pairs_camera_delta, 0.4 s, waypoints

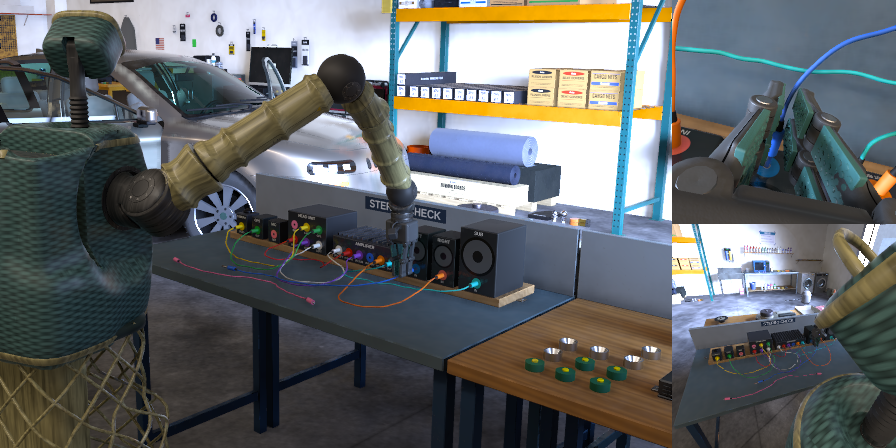R 191 131 2344, 3 97 25, -73 -15 66, 11. Camera 711, 1 -98 -22

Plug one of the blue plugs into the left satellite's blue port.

position x=+7 y=-1 z=+7 rotation rx=+0.2 ry=-0.1 rz=+0.4 grip=-11
